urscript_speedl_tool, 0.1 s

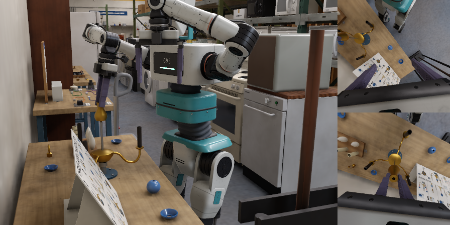R -280 285 1436, -17 98 -11, 53 0 -85, 29. L -32 161 1228, 0 100 0, 98 0 -20, 128. Base. Camera 597, 0 22 98, 100 0 0

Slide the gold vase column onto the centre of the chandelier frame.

speedl(in_tool([0.019, 0.000, 0.088, 0.00, 0.00, 0.00]), a=5) # right
rq_move(210) # right
speedl(in_tool([0.000, 0.000, 0.000, 0.00, 0.00, 0.00]), a=5) # left
rq_move(0) # left
set_base([0.000, 0.000, 0.00])
